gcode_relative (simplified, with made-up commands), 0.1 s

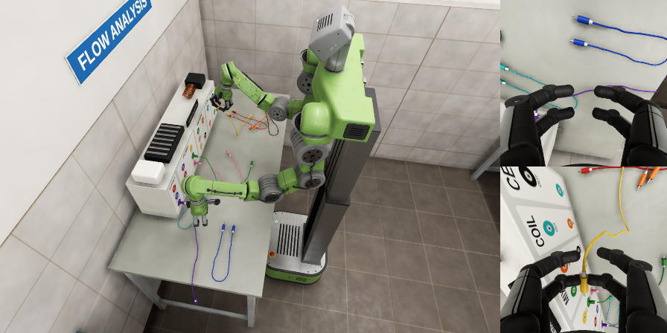R 543 -308 260, 29 -5 -96, -92 25 -29, 23, tips 19 -12 135, 18 28 145, -18 11 130, -18 -11 130. L 481 315 139, 0 0 -100, -24 97 0, 26, tips 18 21 130, 18 -21 131, -18 -21 131, -18 21 130. Base. Camera 163 896 1284, 11 -62 -78, -98 -17 0

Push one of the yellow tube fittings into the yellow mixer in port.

T1 G91 G1 X0.8 Y11.1 Z-22.8 A0.6 B4.4 C0.0 S23.9
T2 G91 G1 X0.0 Y0.0 Z0.0 A0.0 B0.0 C0.0 S25.6
